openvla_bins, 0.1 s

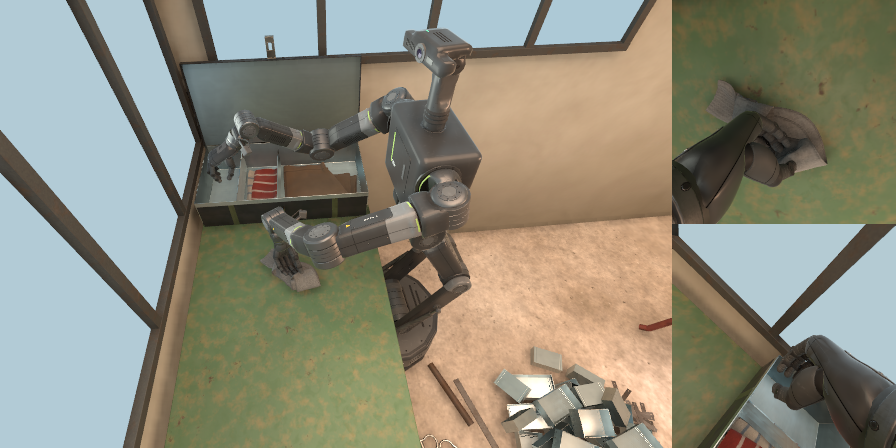R -396 -164 1267, -7 65 76, -95 19 -25, 17, tips 15 31 124, 21 63 125, 4 63 125, -13 63 122, -27 65 110. L -132 165 1278, 48 88 6, 36 -14 -92, 21, tips 15 -29 124, 21 -65 126, 4 -65 126, -13 -66 122, -28 -67 109. Base. Camera 1933, 0 -64 -77

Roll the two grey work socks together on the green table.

128 128 128 128 128 128 46 128 128 128 128 128 128 128 128 128 128 128 128 128 128 128 127 127 128 128 128 128 58 128 128 128 128 128 128 128 128 128 128 128 128 128 128 128 128 128 128
